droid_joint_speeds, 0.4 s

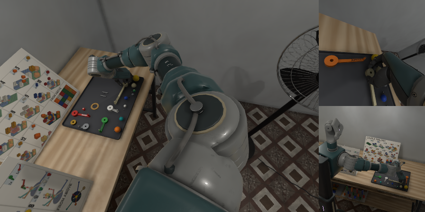R joints 62 49 -91 60 55 -87 134, 524 -474 30, -1 -1 -100, -39 -92 1, 22, tips 15 28 124, 24 65 125, 7 66 125, -10 41 58, -21 41 52. Torso joints 747. Base. Head -62 58. Camera 87 -67 693, 25 -47 -85, -88 -47 0

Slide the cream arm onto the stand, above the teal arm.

[0.23, 0.25, 0.04, 0.74, -0.13, -0.29, -0.14, 0.92, 0.000, 0.000, 0.000, 0.000, 0.000, 0.000, 0.000, 0.000, 0.000, -0.002, 0.003, -0.003, -0.001, 0.002, -0.003, -0.001, 0.000, 0.000, 0.000, 0.00, 0.00]
